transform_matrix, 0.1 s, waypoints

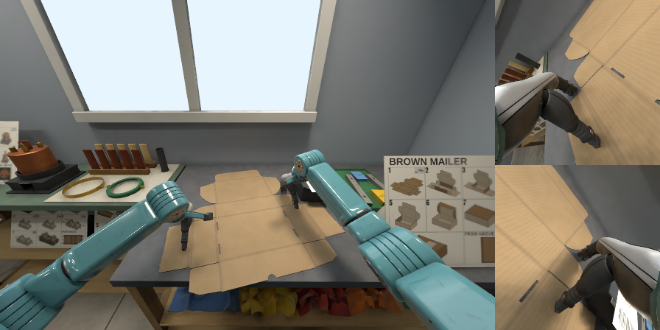R 739 -170 826, -5 -12 -99, 97 23 -7, 96, tips 15 -12 123, 21 106 124, 4 106 125. L 582 197 816, -8 9 -99, -97 -22 6, 96, tips 15 12 123, 21 -106 124, 4 -106 125. Base. Head 0 29. Camera 216 0 1259, 88 0 -48, 0 -100 0
right matrix: -0.236 0.971 -0.047 0.739 0.966 0.228 -0.122 -0.170 -0.108 -0.075 -0.991 0.826; gripper: 0.096; thumb: 0.015 -0.012 0.123; index: 0.021 0.106 0.124; middle: 0.004 0.106 0.125
left matrix: 0.216 -0.973 -0.078 0.582 -0.971 -0.223 0.090 0.197 -0.105 0.056 -0.993 0.816; gripper: 0.096; thumb: 0.015 0.012 0.123; index: 0.021 -0.106 0.124; middle: 0.004 -0.106 0.125
base: 0.000 0.000 0.000
head: -0.001 0.501

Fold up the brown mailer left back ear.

right matrix: -0.225 0.973 -0.044 0.739 0.969 0.219 -0.113 -0.169 -0.100 -0.068 -0.993 0.814
left matrix: 0.215 -0.972 -0.091 0.582 -0.971 -0.223 0.088 0.198 -0.105 0.069 -0.992 0.812
head: 0.002 0.512
